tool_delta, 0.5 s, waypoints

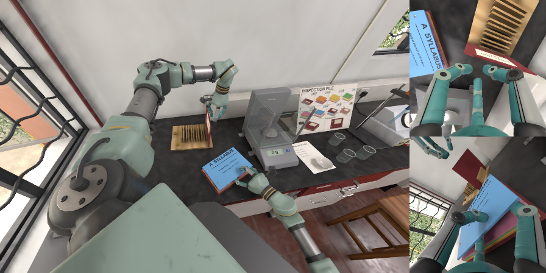R 172 583 367, -54 11 83, 17 99 -2, 54, tips 0 13 132, 36 28 147, -37 29 147. L 53 440 584, -15 99 6, -81 -16 57, 24, tips 0 19 146, 17 -10 147, -18 -10 147. Base. Head 43 45. Camera 1528, 0 71 70, 100 0 0

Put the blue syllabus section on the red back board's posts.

R500500500500500500485t500514483i496487499m504487499 L458551507497495419501t500501500i500500500m500500500 B500500500
